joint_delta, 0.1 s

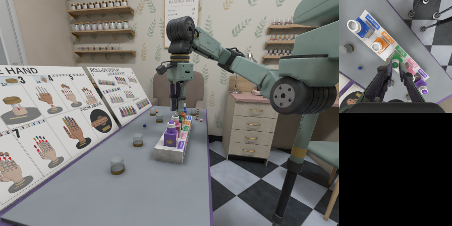R joints 68 105 -67 124 -64 100 15, 581 -16 133, 0 0 -100, -71 70 0, 17. Torso joints 556. Base. Camera 497 505 263, 21 -94 -28, -97 -22 1

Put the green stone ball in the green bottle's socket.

R500500500500500500500509 B500500500
